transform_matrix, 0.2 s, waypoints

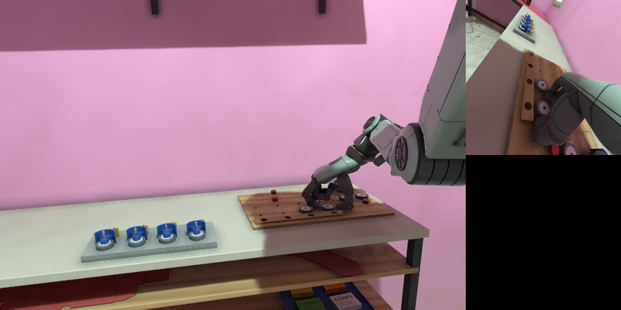R 43 -558 6, 2 -1 -100, 93 -36 2, 26, tips 22 24 129, 22 88 130, 8 52 89, -14 49 79. Base. Camera 385 254 378, -9 -97 -23, -99 10 -4
matrix: 0.365 0.931 0.016 0.043 0.931 -0.365 -0.009 -0.558 -0.003 0.018 -1.000 0.006; gripper: 0.026; thumb: 0.022 0.024 0.129; index: 0.022 0.088 0.130; middle: 0.008 0.052 0.089; ring: -0.014 0.049 0.079
base: 0.000 0.000 0.000

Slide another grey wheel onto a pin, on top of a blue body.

matrix: 0.365 0.931 0.015 0.043 0.931 -0.365 -0.008 -0.557 -0.002 0.017 -1.000 0.005; gripper: 0.020; thumb: 0.022 0.029 0.128; index: 0.022 0.083 0.130; ring: -0.013 0.049 0.079
